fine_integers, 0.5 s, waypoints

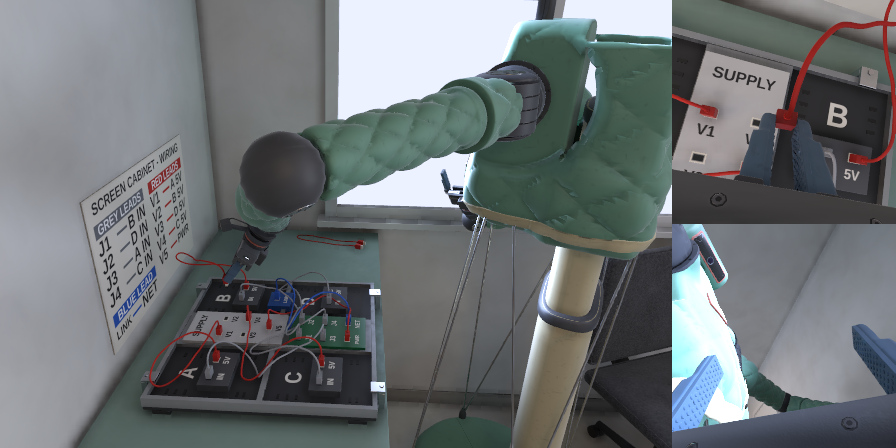R 244 -188 1178, 20 47 86, 98 -15 -14, 110. L 642 463 1031, 52 22 -82, 45 -89 4, 16. Base. Camera -108 1272 1664, 44 -80 -41, -87 -48 1
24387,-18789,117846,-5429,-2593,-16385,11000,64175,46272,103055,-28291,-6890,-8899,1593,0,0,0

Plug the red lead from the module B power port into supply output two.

24415,-18818,117828,-5442,-2494,-16446,11000,63456,48227,96488,-27626,-6316,-9759,5,1,-10,2
